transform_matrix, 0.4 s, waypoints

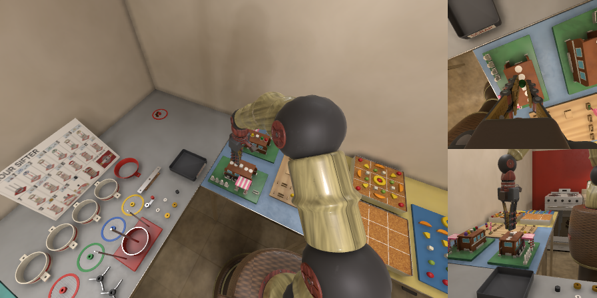R 558 246 154, 0 -1 -100, 84 -54 0, 16. Base. Camera 49 211 934, 57 12 -81, 21 -98 0
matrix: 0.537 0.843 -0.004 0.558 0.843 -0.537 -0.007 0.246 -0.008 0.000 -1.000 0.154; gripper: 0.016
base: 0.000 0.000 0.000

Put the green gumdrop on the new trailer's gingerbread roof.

matrix: 0.538 0.843 -0.006 0.558 0.843 -0.538 0.001 0.248 -0.003 -0.005 -1.000 0.125; gripper: 0.015
